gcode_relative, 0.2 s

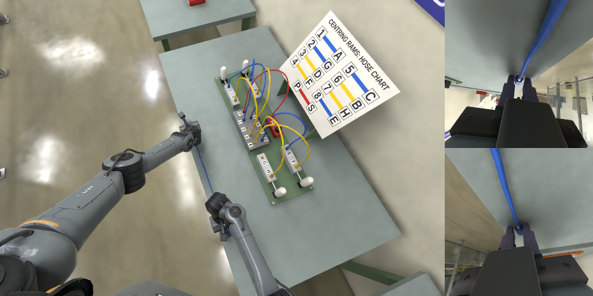R 185 -13 18, -42 -33 -85, 61 -79 0, 20. L 630 330 19, 56 43 -71, -61 79 0, 19. Base. Camera 213 16 934, 35 11 -93, 29 -96 0

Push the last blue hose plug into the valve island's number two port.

T1 G91 G1 X0.1 Y-0.3 Z0.0 A0.0 B0.0 C0.0 S0.0
T2 G91 G1 X0.1 Y-0.4 Z0.1 A0.0 B0.0 C0.0 S2.3
